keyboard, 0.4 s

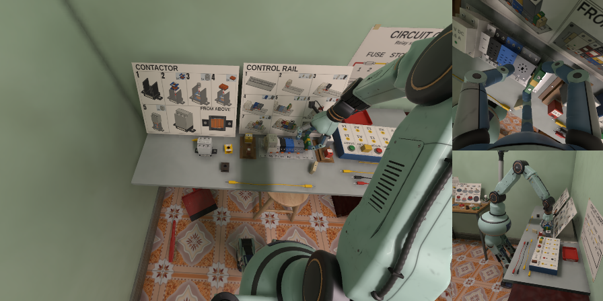R 338 608 413, -26 97 1, 96 26 -7, 56, tips 0 -33 146, 33 16 147, -33 17 146. Base. Camera 673, 0 86 51, 100 0 0

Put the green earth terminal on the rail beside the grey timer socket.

> a1 f3 x15
